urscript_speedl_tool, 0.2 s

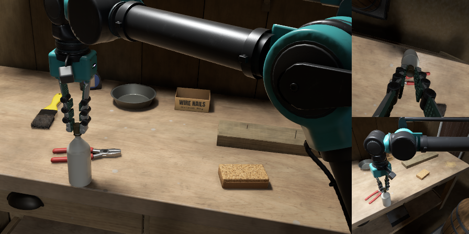R -189 431 769, -1 100 0, -99 -1 15, 16. Camera 1467, 3 47 88, 100 -6 0

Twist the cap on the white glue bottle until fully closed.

speedl(in_tool([0.000, 0.000, -0.004, -0.01, 0.00, 1.60]), a=5)
rq_move(255)
